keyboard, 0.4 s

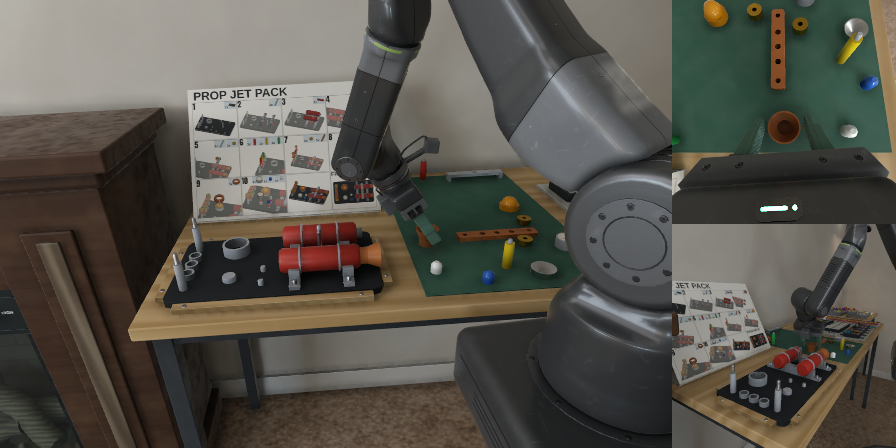R 158 394 738, 53 85 6, 12 -1 -99, 56. Camera 1229, -2 45 89, 100 4 0

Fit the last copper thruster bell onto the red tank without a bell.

> x24
